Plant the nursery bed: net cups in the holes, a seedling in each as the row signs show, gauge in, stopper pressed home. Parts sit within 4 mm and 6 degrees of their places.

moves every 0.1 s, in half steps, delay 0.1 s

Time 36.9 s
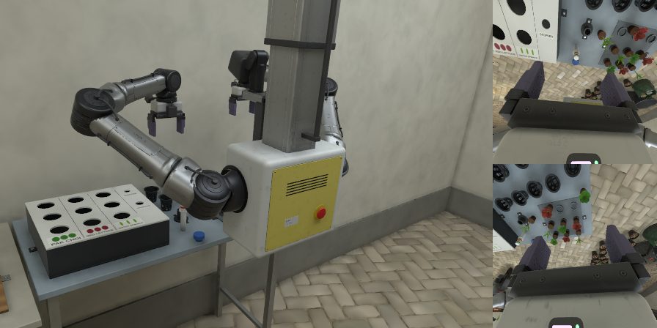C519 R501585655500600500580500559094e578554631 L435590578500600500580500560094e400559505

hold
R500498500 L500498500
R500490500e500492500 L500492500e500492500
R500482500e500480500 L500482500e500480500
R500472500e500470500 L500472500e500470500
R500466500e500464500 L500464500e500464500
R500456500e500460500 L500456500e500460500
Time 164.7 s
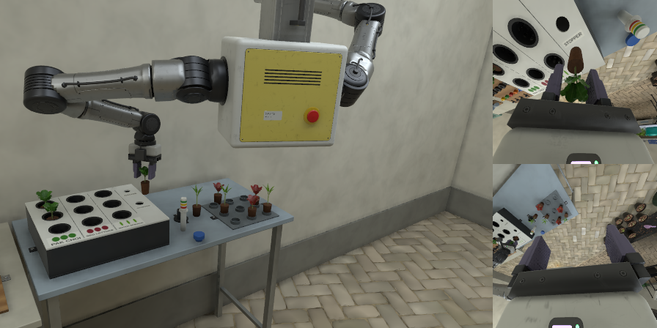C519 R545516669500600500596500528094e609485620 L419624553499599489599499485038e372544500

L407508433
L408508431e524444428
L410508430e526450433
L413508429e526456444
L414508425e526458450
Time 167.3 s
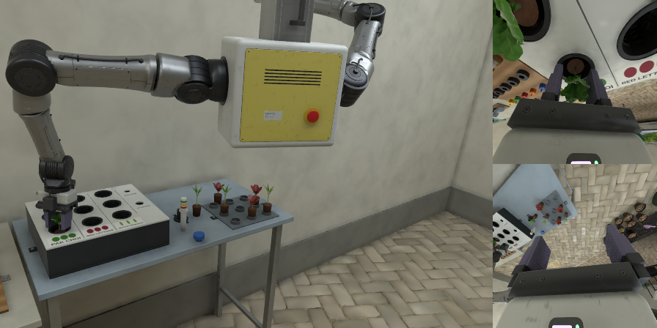C519 R545516669500600500596500528094e609485620 L368649509499599489599500485042e377530480

hold
hold
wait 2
R500496500 L500496500
R500482500e500482500 L500482500e502486494
R500464500e500464500 L500464500e501468496
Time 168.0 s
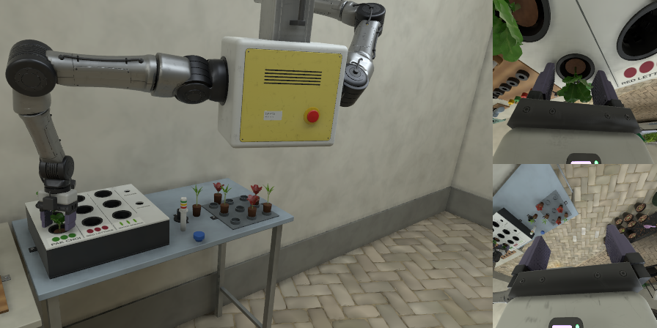C519 R545516669500600500596500528094e609485620 L368649509499599489599500485062e377529480

R500452500e500454500 L500454500e501456498
R500454500e500456500 L500454500e501456498
R500460500e500458500 L500458500e499458502
R500472500e502466501 L500472500e498470506
hold
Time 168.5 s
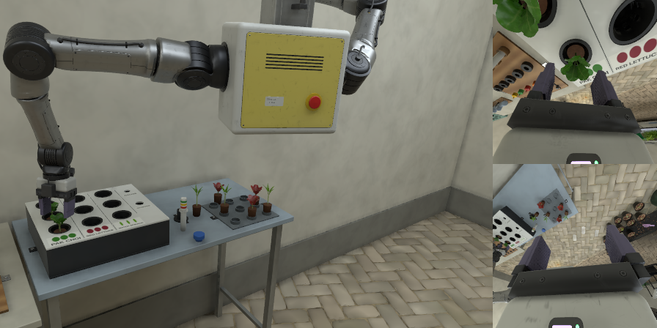C519 R545505669500600500596500528094e608475620 L368638509499599489599500485062e377519479

hold
hold
hold
hold
L511490510500498500506
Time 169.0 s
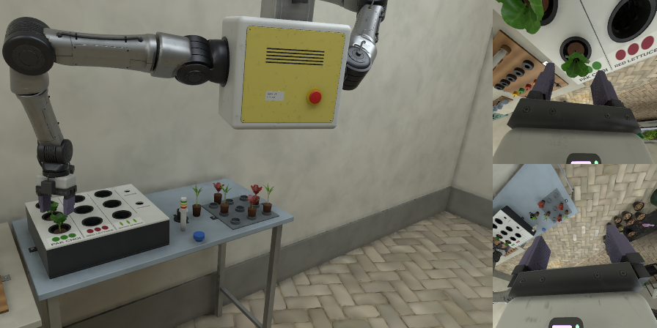C519 R545503669500600500596500528094e609473620 L368637509499599489599500485062e377517479

L525480524
L546486548502498501500
L566498566502496501500
L577506576503494499500
L580506579503494499500
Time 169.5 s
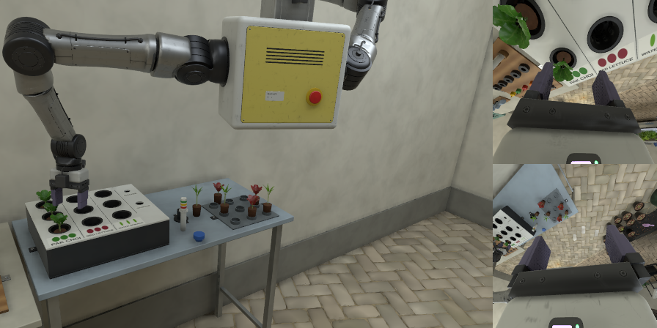C519 R545503669500600500596500528094e609473620 L377634518499599489599500487068e377518480

L578504579502496501500
L580504579502496501500
L580506579503494499500
L580506579503494499500
L580506579502494501500
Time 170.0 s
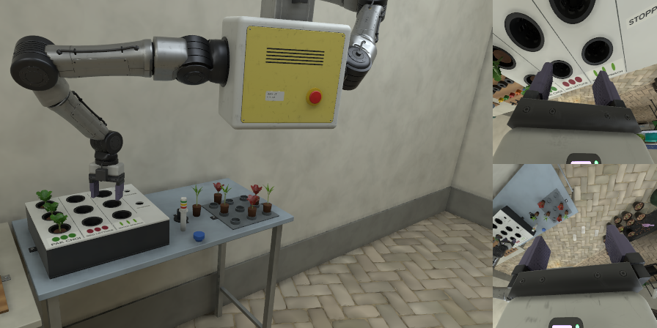C519 R545503669500600500596500528094e609473620 L397636539499600491600500492068e373529493

L580506579502494501500e497552580
L580506579503496499500e501550585
L578504579503496499500
L579506577502494501500
L580506579502494501500
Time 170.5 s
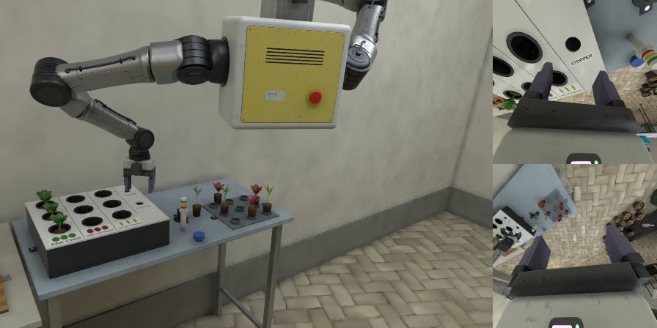C519 R545503669500600500596500528094e609473620 L418637560500600493600500497068e373543514

L580506579504496499500
L580504579504496499500e533546592
L579506577503494499500e540542595
L580506579502494501500
L580504579502494501500
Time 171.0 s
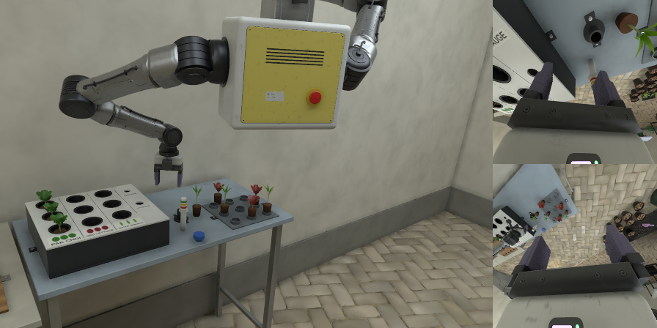C519 R545503669500600500596500528094e609473620 L439639580500600496600500502068e380557538

L580504579503496499500
L578506579503496499500
L579508577502494501500e565528579
L581508578504494501500e570524578
L578510579504496499500e573522570
